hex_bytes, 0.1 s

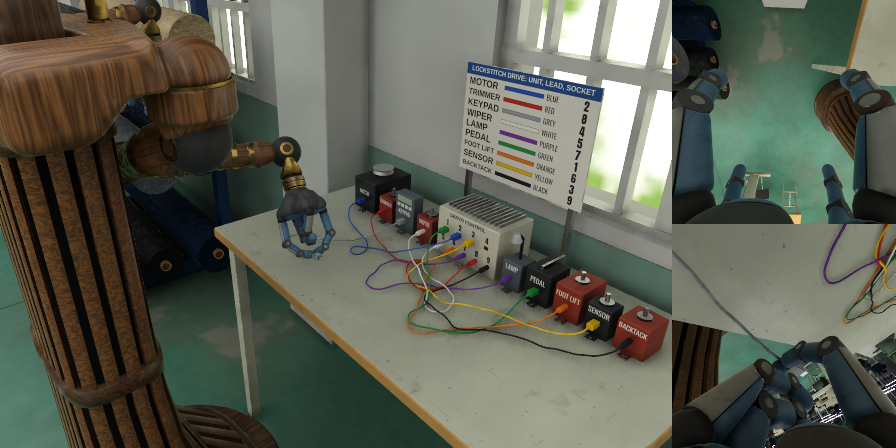R -70 735 1268, 25 82 -51, 36 -57 -74, 0, tips 0 32 125, 9 0 164, -1 -29 69, -9 0 164. L -582 478 1860, 0 100 0, 99 0 -14, 195, tips 0 110 179, 110 0 179, 0 -110 179, -110 0 179. Base. Camera 1640, -1 45 89, 100 2 0

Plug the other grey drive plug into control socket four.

8DA8D27CA827898720FFF800800800800800800800800800800800800800800800800800800000800800800800800800800800800800800800800800800
